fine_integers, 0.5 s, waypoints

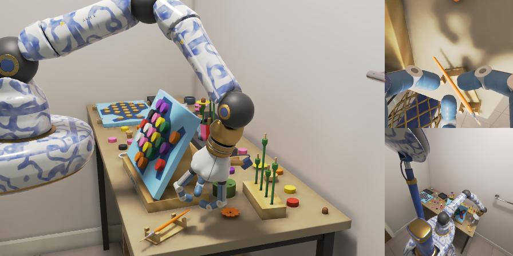R 426 -212 64, -24 32 -92, -43 -88 -19, 22, tips 0 -19 133, 16 9 132, -16 9 132. Base. Camera 134 -1101 535, 29 91 -30, 95 -31 -1
42557,-21202,6396,-27793,5882,4466,2154,0,-1919,13268,1638,931,13242,-1584,913,13213,0,0,0

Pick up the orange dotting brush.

36472,-22566,4497,-27772,5880,4472,2130,0,-1887,13210,1658,952,13258,-1611,920,13229,4,-4,1
